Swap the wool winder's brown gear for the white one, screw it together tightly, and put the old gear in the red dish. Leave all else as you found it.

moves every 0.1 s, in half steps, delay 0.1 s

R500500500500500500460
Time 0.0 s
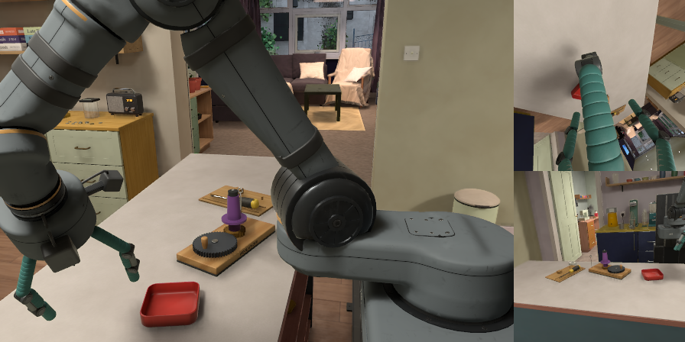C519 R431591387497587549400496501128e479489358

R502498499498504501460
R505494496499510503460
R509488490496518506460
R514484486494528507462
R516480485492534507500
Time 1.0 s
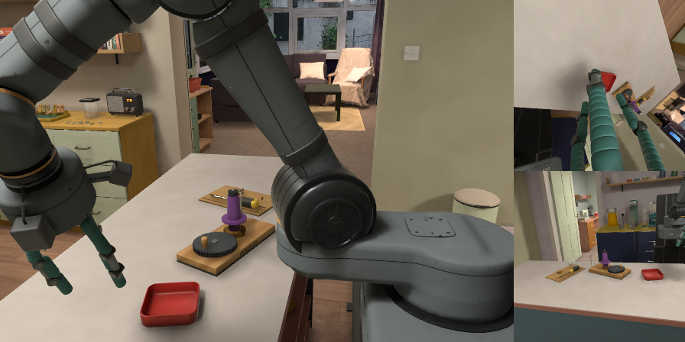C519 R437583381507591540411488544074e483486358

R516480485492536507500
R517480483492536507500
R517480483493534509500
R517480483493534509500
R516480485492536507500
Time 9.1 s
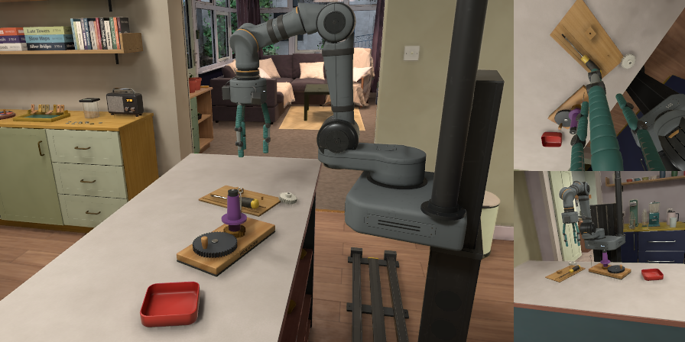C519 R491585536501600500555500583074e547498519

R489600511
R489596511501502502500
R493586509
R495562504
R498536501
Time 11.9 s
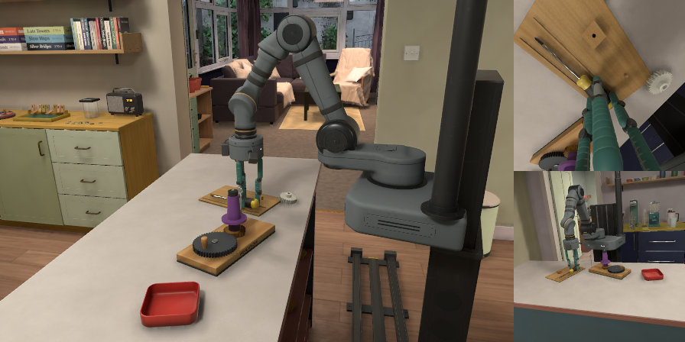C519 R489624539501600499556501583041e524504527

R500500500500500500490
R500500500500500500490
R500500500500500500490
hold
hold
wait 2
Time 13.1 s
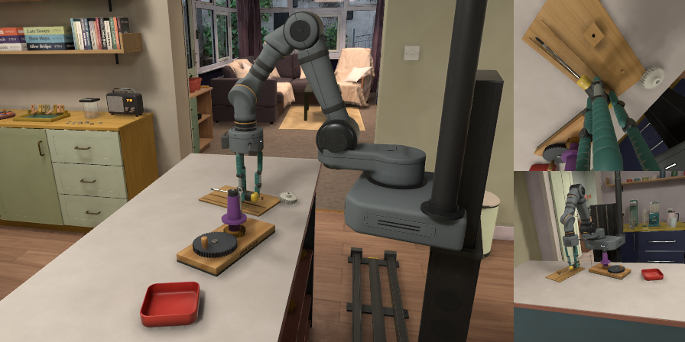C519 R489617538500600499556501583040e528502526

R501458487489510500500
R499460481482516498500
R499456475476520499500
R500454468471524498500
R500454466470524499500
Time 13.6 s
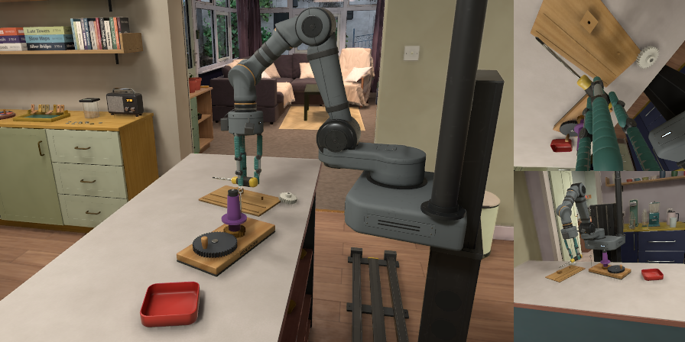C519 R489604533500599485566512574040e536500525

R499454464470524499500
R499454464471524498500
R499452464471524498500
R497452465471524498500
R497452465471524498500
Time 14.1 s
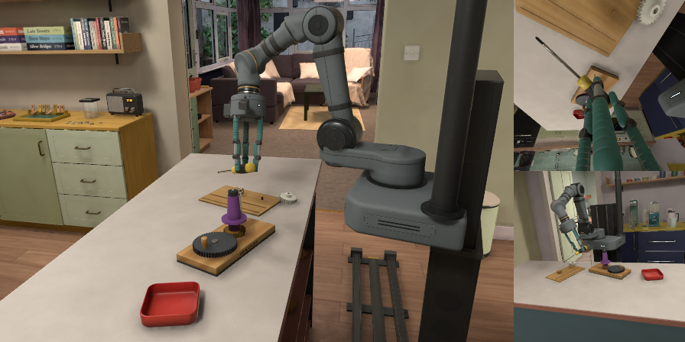C519 R489591523494591460581528551040e541499529

R497452465471524498500
R499452464471524498500
R500452466472524500500
R498452467470524501500
R497452465470524499500
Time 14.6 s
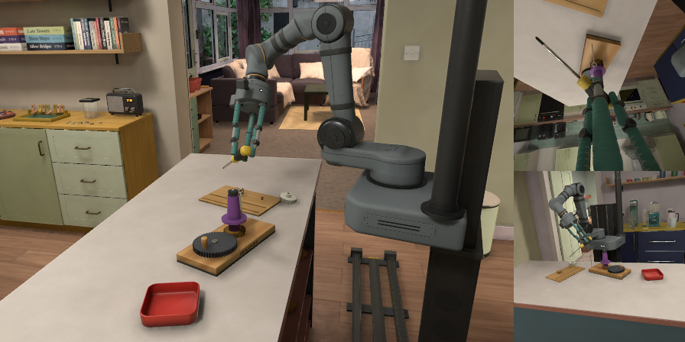C519 R488578514482578440590538523040e547498529

R497452465471524498500
R497456465473522498500
R498462467474520499500
R497468471474520499500
R498474473474522499500
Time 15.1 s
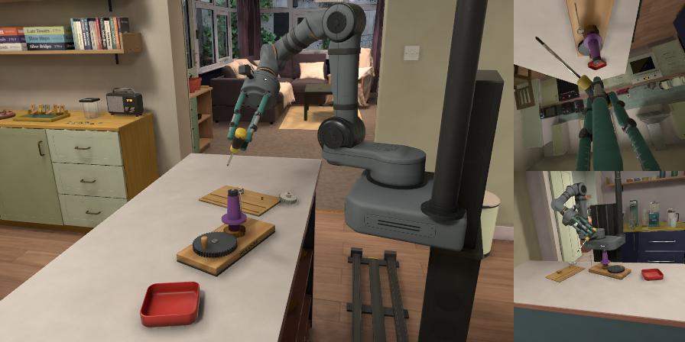C519 R487566505468561427592540493040e554497526

R499476475473524498500
R498476473471524498500
R497478475474522499500
R496482480478518498500
R498484484480514499500e502500478
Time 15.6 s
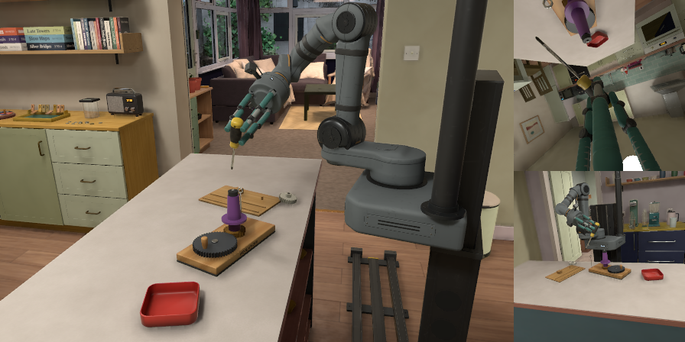C519 R486560498451542423587534463040e559498522

R496488484482514498500e481500458
R494490485487512499500e464498447
R494492485489510498500e456498448
R499492487489510498500e460498458
R502492489489508498500e475498469
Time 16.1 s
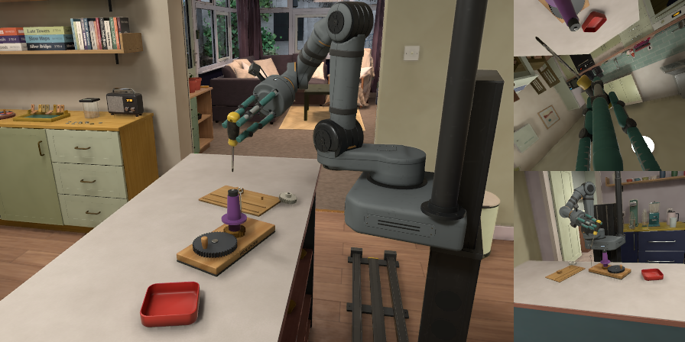C519 R485557494442531425581527448040e554498511

R500492489489508500500e485500478
R499488486485512499500e486500475
R496484480478518498500e490500468
R496482474476522499500
R496480474474524499500
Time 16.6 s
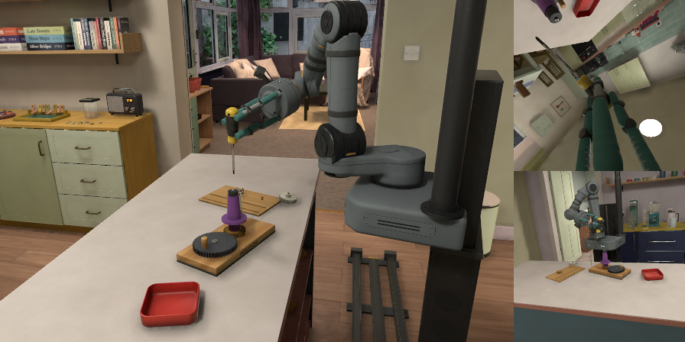C519 R485553490433520429574517435040e549497503

R496484480474522499500
R499492486478518498500
R499502492484514498500
R500512496491510499500
R499514498496504500500
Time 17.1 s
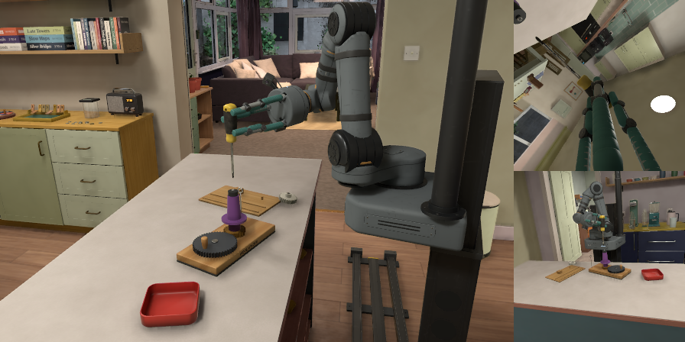C519 R484551486421507439561502421040e552499496

hold
hold
hold
hold
hold
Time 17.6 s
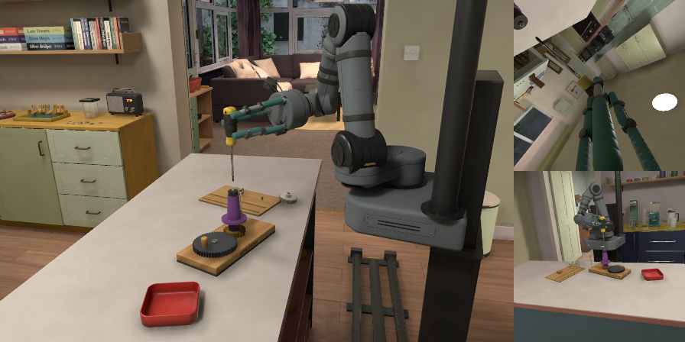C519 R484553485420506440560501420040e552499497

R500502500
R501508502498502501500
R501516502496502501500
R501520502
R500520504498502501500
R499514503
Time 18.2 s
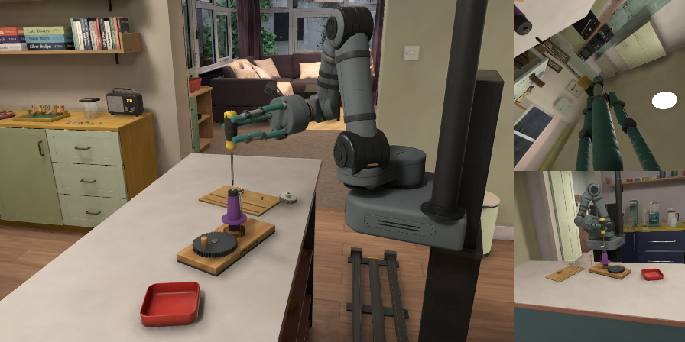C519 R484556486420504440560500420040e552501502

R500510500
R500508500e504508500
R500508500e505510502
R502504499500494500500
R500504500500488500500
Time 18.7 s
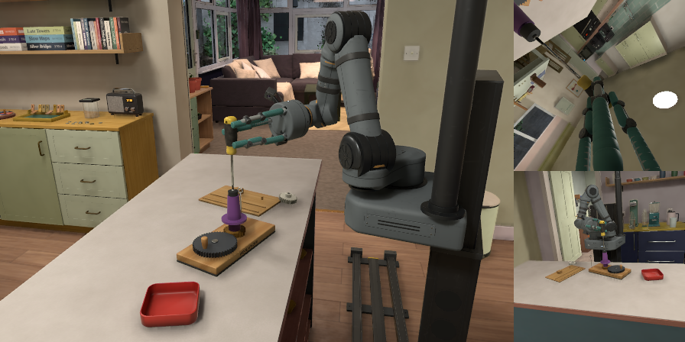C519 R484559486420504441559500419040e552503504

R499504503499486498500
R498504501502486499500
R500502500502488499500
R500502500502486499500
R501502502500486500500
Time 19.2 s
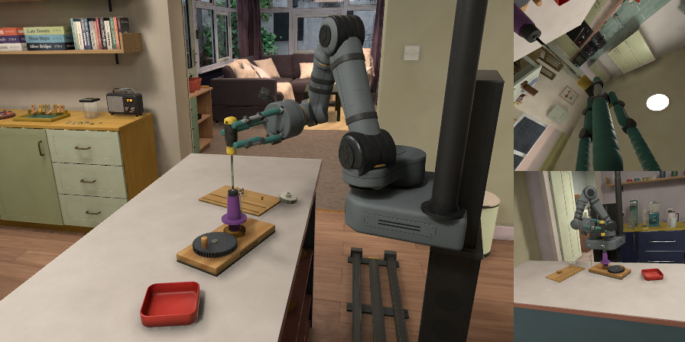C519 R484559486427504432568500427040e549505508

R499502503500486500500
R501502502502480499500
R501502502502474499500
R499502503502472499500
R499502503500472500500
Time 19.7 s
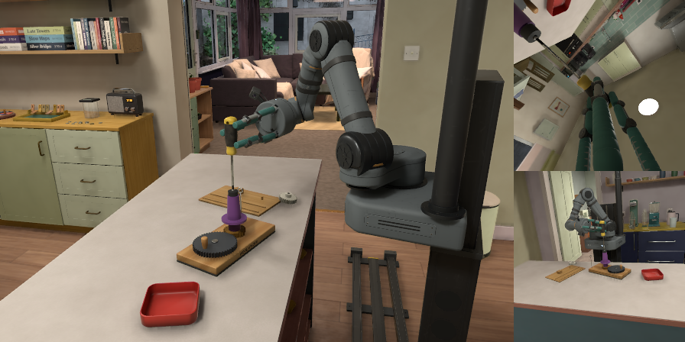C519 R484559487441504420580500440040e543508514

R499502503500472500500
R499502503500472500500
R501502502500472500500
R501502502501472502500
R499502503502470499500
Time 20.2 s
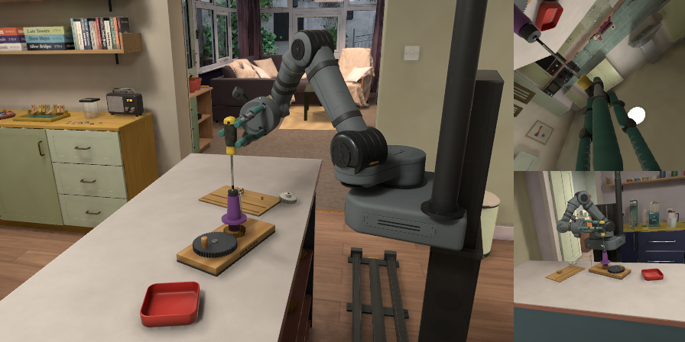C519 R484559487464504407593500464040e532513521

R499502503502470499500
R499502503500472500500
R499502503500472500500
R499502503500472500500e454502524
R501502502500476500500
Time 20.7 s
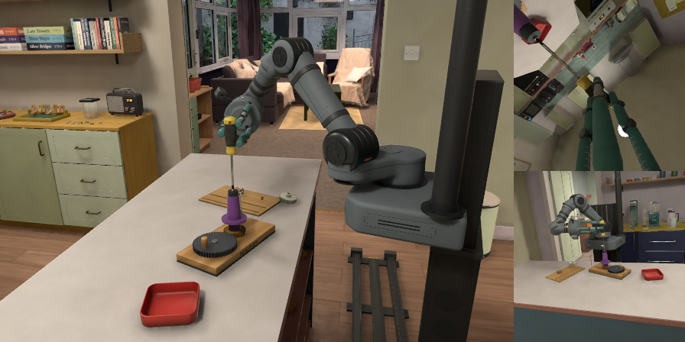C519 R483559488491504400600500491040e520518527

R501502502500492500500
R502500499501508502500
R504492499e517482500
R502482499
R499478503
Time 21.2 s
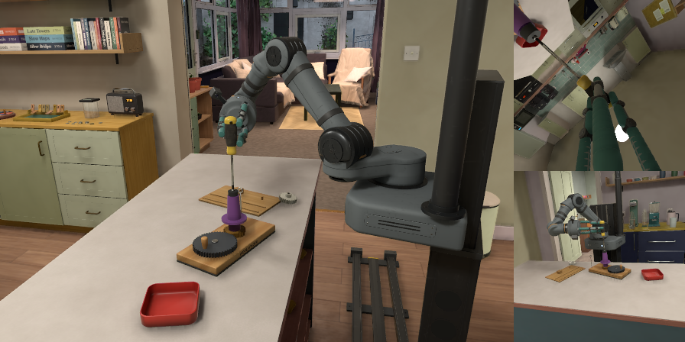C519 R484558488497504400600501497039e517516529

R500478500
R501486497
R500496500
hold
hold
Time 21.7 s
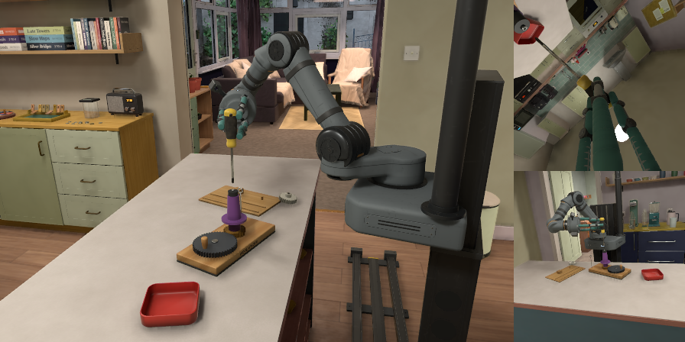C519 R483554488497504400600500497039e518514528

R501488502
R501480504
R503484507506496504500e507482506
R503494514511492506500e504482511
R502510523521488511500e502486512
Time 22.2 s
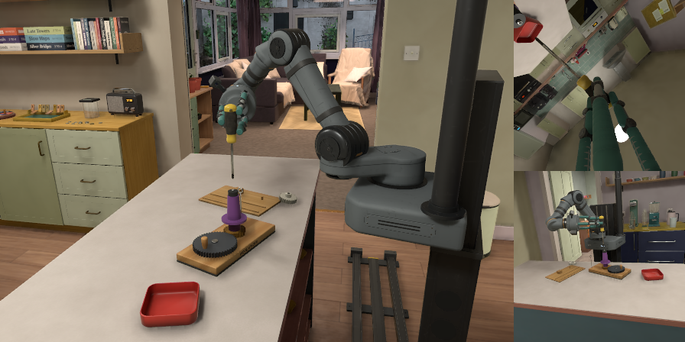C519 R484551488498506400600501498039e519511529

R505520528527486515500e502490512
R505526530528484517500e501492508
R506528532528484517500
R504530533530484516500
R504530533530484516500
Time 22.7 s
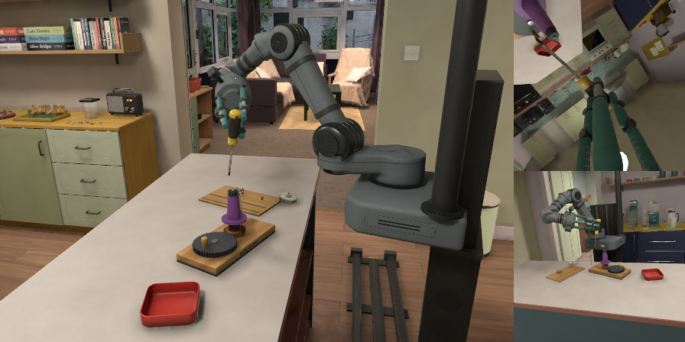C519 R485557496510530405598513514039e519509531

R503530531530484516500
R503530531530484516500
R505530528529484514500
R505530528527484515500
R504536533527484513500
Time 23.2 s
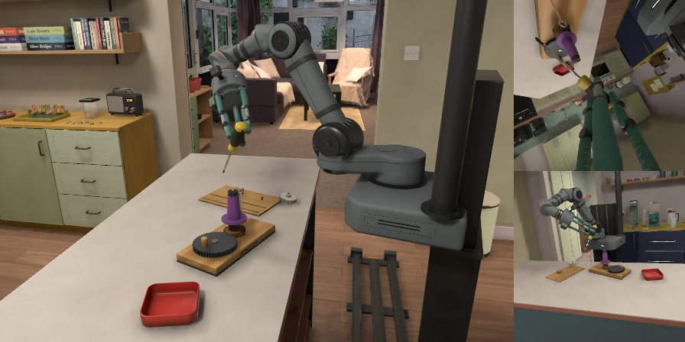C519 R486565505517557420592519533039e520508529

R503542535525486514500
R503550540527486513500
R503556542529484514500
R504560543530482516500
R504562543531482518500
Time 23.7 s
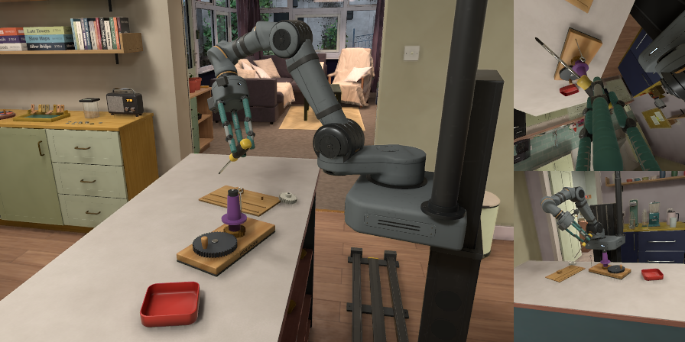C519 R487577515519577439583520551039e520507525

R504560543533482517500
R503560542533482517500
R503560542533482517500
R504560543532484516500
R502558544532484516500
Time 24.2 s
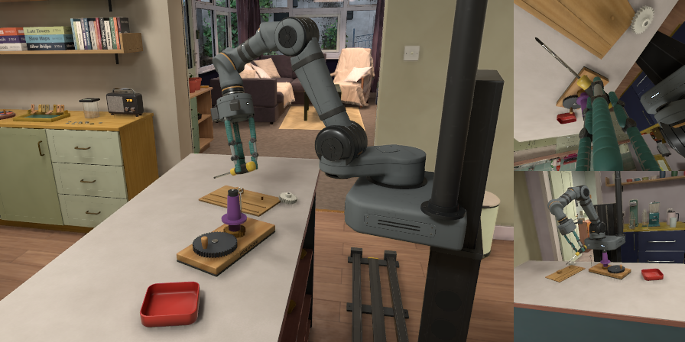C519 R489594526514593467570515569039e524505517

R500558543533482517500
R501556540530482516500
R502552533527486513500
R501548525519490510500
R499546515510494505500e492514495
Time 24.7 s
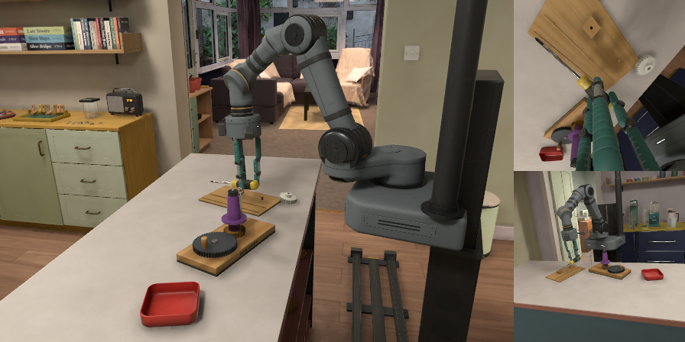C519 R489610537504600494558503581039e527504511

R500550506
R499550503
R498540501501500502500
R500524500
R502510499
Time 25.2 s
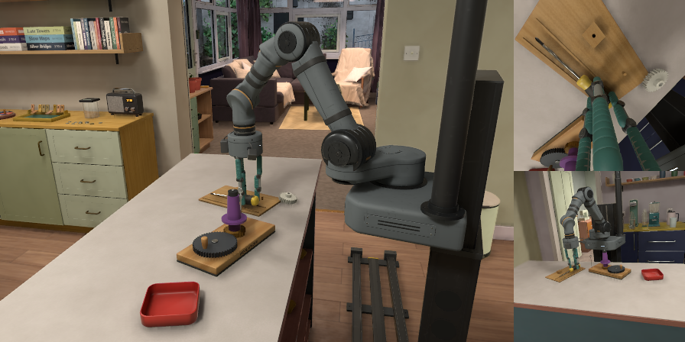C519 R489623539502600498556500583039e523508512

hold
hold
R500500500500500500528
hold
hold
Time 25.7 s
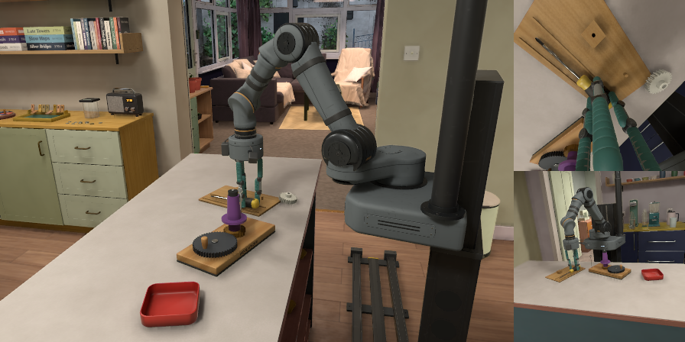C519 R489624539501600499556501583043e522509513

hold
hold
hold
hold
hold
R500488500
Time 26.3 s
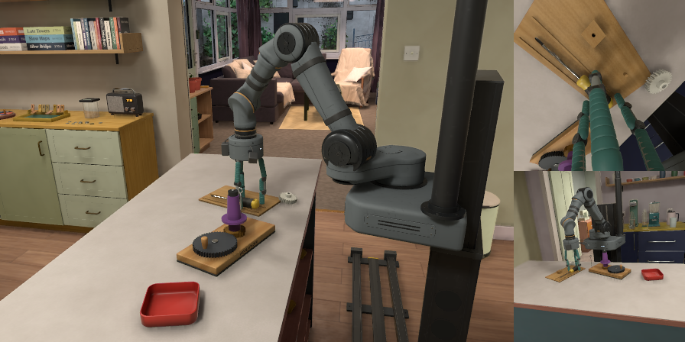C519 R489624539501600499556501583068e522509513

R500472500
R499450498
R500434494500500500460
R499436487500504500460
R499446481499508498460
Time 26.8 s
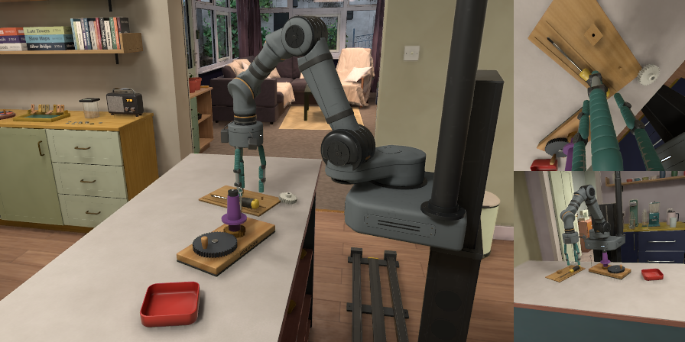C519 R489612538501600499556501583063e527505509

R496444467499518498460
R495438453499528498465
R492436436500534500500
R493440426500536500500
R491448416499536498500
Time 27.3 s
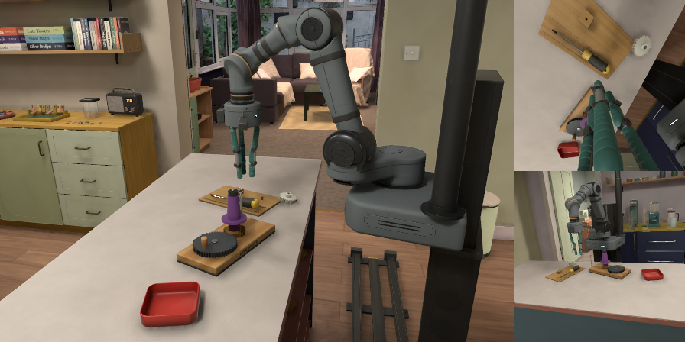C519 R488596526500600499573500568020e534501500

R489458410499536498500
R486470404500538500500
R489478401500538500500
R490484403500536500500
R489492410500532500500
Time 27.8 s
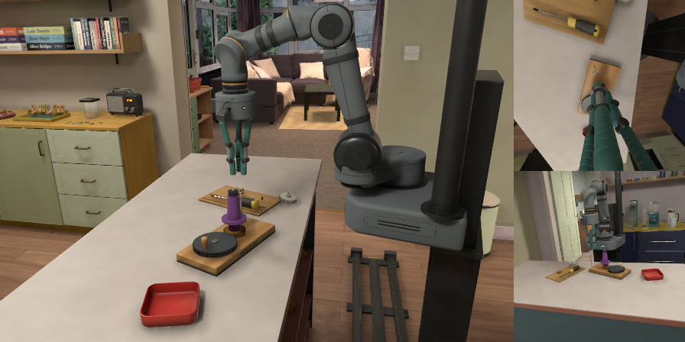C519 R484586501501600500592500539016e540500487

R491502428500528500500
R493508449498522501500
R495514472498516501500
R498518490498512501500
R499514498
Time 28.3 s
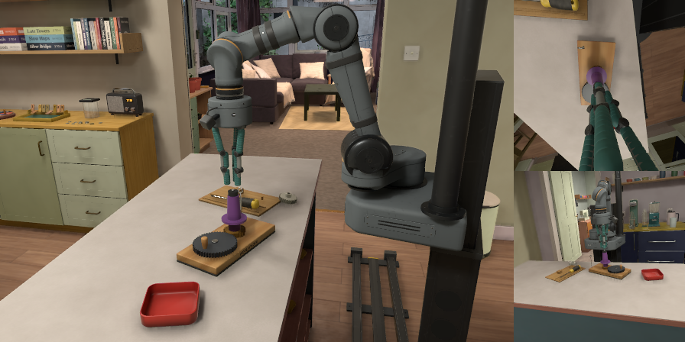C519 R482588486501600500598499518016e539501480

R500504500
R500500500500500500500
hold
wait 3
R501500502500504500500
R499502503500510500500
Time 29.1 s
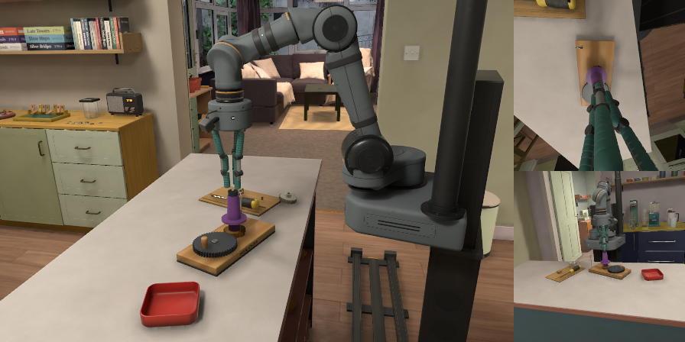C519 R482589486501600499599500517016e539501480

R498504501500520500500
R497506499501524502500
R498506501501522502500
R498506501500516500500
R498508501
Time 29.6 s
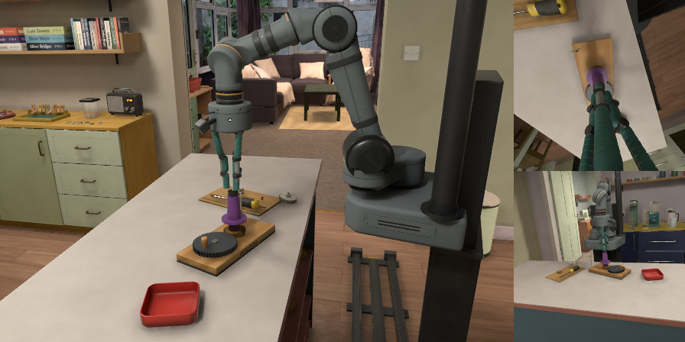C519 R481590486500600500600500500016e539501480

R498510501500508500500
R500508500500540500500
R502502499500574500500
R500500500500592500500
R500500500500596500500
